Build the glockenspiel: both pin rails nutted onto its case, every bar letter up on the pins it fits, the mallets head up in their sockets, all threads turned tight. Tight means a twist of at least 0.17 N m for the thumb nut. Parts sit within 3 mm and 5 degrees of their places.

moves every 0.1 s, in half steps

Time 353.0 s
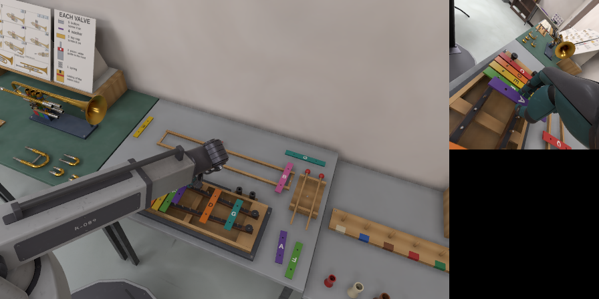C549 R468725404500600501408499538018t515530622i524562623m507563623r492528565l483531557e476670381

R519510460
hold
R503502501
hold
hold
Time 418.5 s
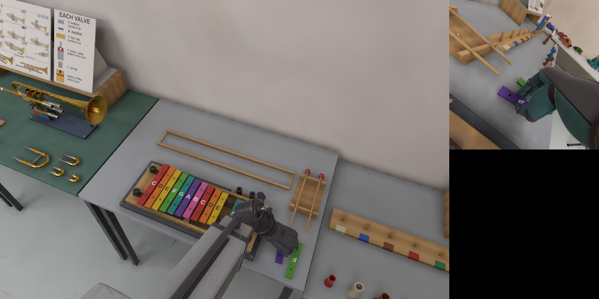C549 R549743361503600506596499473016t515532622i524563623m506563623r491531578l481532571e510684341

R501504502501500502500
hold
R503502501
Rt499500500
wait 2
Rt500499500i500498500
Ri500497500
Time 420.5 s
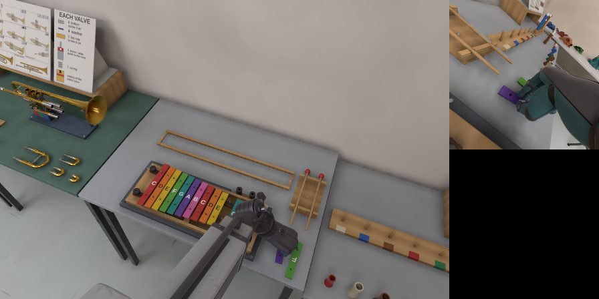C549 R549743361502600506596499473007t516536621i523558622m506559622r492529570l483531562e510684341

Rt501509497i499498500m499496499r500499496l501500497
R503502501t501510496i499498499r500499496l501500497
R503500501
R502498499r500500497l500500498
R502492499
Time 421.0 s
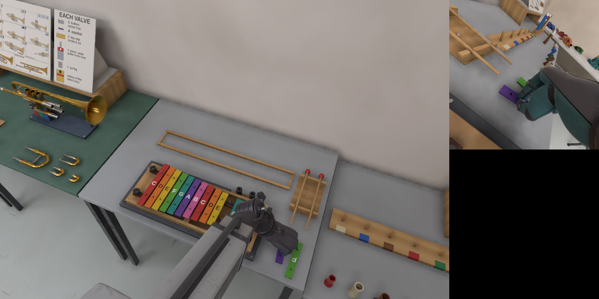C549 R549743361502600506596499473005t516538620i522555621m506561623r492528566l483531558e510683341

R503488501
R503484501r500501497
R502486499
R502492499
hold
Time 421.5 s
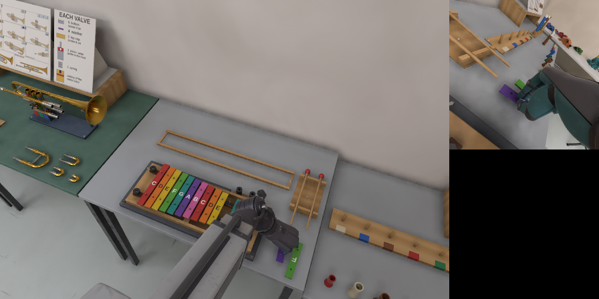C549 R549740361502600506596500473004t516539620i522555621m506561623r492529564l483531557e510681341

hold
R492472506
R482444513
R466434521499502498500
R454440529497504499500
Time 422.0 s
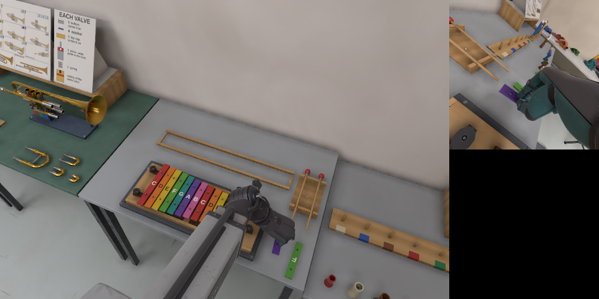C549 R543729364503600506596498472004t516539620i522555621m506562623r492529564l483531557e506673343

R439454540497508499500
R428470548496510497500
R420480552496510497500
R418486551495510498500
R420500550496510500500
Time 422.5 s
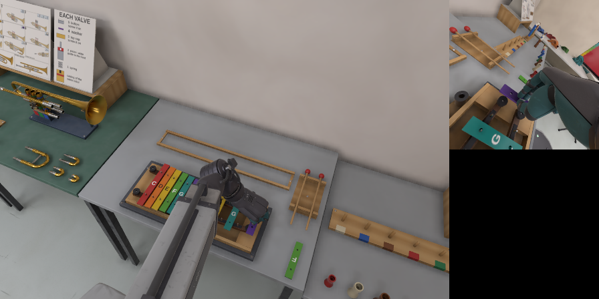C549 R523722376506600502593495464004t516539620i522555621m506562623r492529564l483531557e490667356

R427514546496510500500
R455514531
hold
R500502500
hold
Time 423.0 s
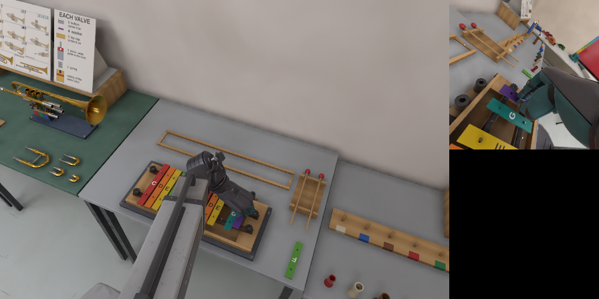C549 R515724381506600500592494461004t516539620i522555621m506562623r492529564l483531557e482670365

hold
hold
R499508498503498501500
R498516496506494499500
R498512496
hold
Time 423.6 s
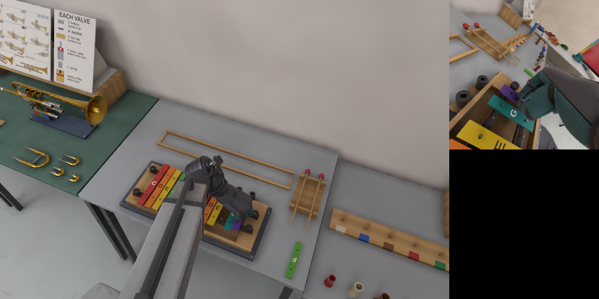C549 R515726381507600503593495463004t516539620i522555621m506562623r492529564l483531557e481671362

R503504501
R503506501
R503508501
R502508499
R502508499
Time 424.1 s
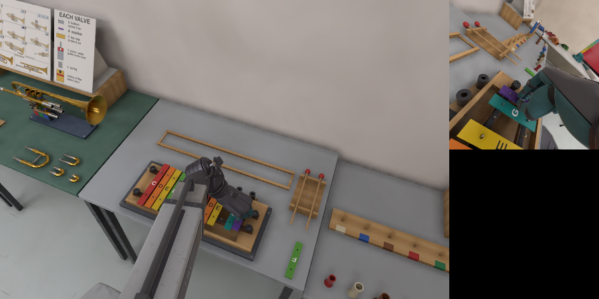C549 R515728381507600503593495463004t516539620i522555621m506562623r492529564l483531557e481672362

R502508499l501500500
Rm500493497
hold
hold
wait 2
R503502501
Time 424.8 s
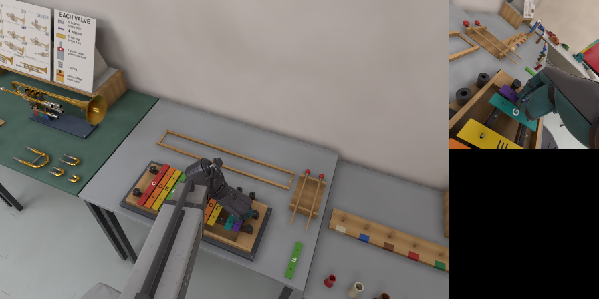C549 R515729381507600503593495463004t516539620i522555621m506562623r492529563l483531556e481673362

R503506501
hold
hold
hold
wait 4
R502500499t500506498i500501501m500494497r499500501l500500502
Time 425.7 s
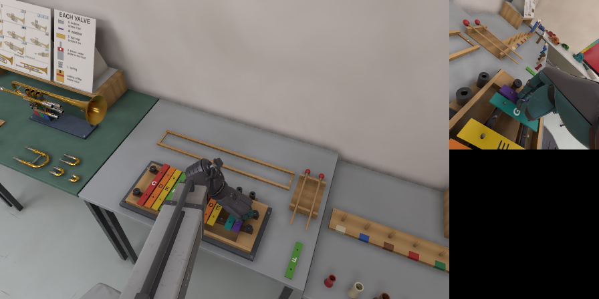C549 R515730381507600503593495463004t516539620i522555621m506562623r492529564l483531556e481674362

Rt500501500i501504501m500497498r499501504l501499505
Rt499494502i501507502m500501500r499500506l500500509
Rt499492502i501507501m500502500r499502511l500502512
hold
Rr500502506
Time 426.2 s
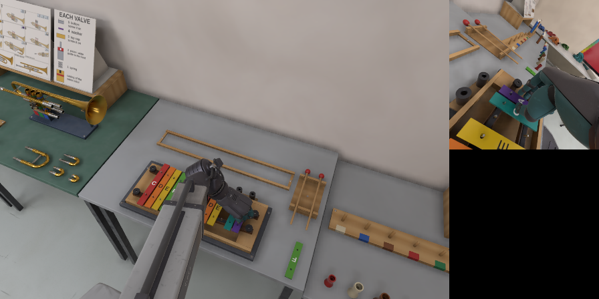C549 R515730381507600503593495463016t515532622i524563623m506563623r491531576l482531568e481674362

hold
Rl500501502
hold
Rl500500501
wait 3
R505484497
R515470490
R543474470
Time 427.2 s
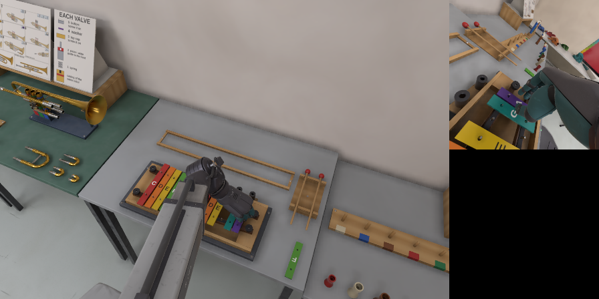C549 R516727380507600503593495463017t515531622i524564623m506564623r491532578l482532571e482671361

R571488450500502500500
R589494440501504502500
R591496436501504502500
R593496435501504502500
R593498435501504502500
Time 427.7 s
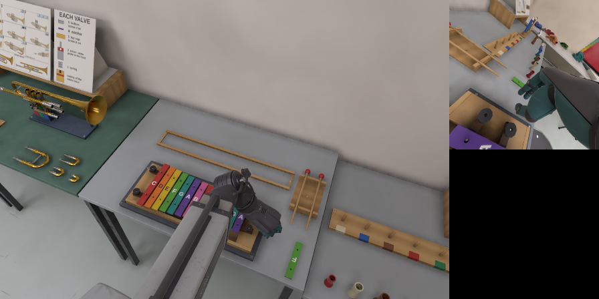C549 R534725367505600504592497461018t515531622i524564623m506564623r491532578l482532571e499669348

R590506437503504501500
R583520442503504501500
R571546450501504502500
R559564461
R535550476
